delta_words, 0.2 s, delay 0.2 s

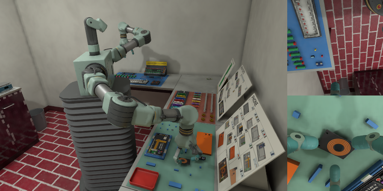R 154 623 627, 0 100 0, -95 0 31, 54, tips 0 -35 136, 30 17 136, -31 17 136. L -191 327 1655, 0 100 0, 4 0 -100, 142, tips 0 82 147, 71 -41 147, -71 -41 147. Base. Camera 1450, -3 42 91, 100 6 0

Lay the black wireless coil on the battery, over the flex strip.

R right 1 down 6 away 2 tipnear 8 tipleft 3 open 1t500500500i501500500m500500500 L right 0 B500500500
